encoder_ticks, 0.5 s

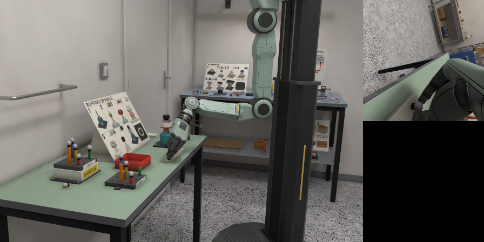R joints 8 -8 106 39 -70 -104, 522 61 33, 53 -8 -85, 15 99 0, 5, tips 19 37 149, 21 71 151, 8 52 90, -13 48 80. Torso joints 690. Base. Camera 831 1620 523, -22 -95 -21, -97 22 2
2138,1954,3258,2494,1246,862,5,19,37,149,21,71,151,8,52,90,-13,48,80,690,0,0,2048

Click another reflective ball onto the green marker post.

2138,1954,3257,2494,1247,861,0,20,46,147,22,63,148,8,52,84,-13,48,75,690,0,0,2048
